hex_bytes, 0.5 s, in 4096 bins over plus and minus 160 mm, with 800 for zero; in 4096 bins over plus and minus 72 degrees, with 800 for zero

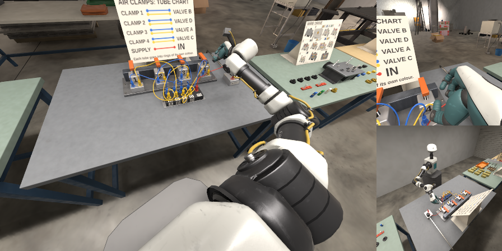R 161 337 707, -55 73 40, 35 -24 91, 13, tips 17 27 107, 17 67 108, 6 43 74, -10 40 66, -21 39 60. Base. Camera 504, 5 82 58, 100 -6 0

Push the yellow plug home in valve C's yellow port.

A3D6779728D77734B2DD3800800800800800800800800800800800800800800800800800800
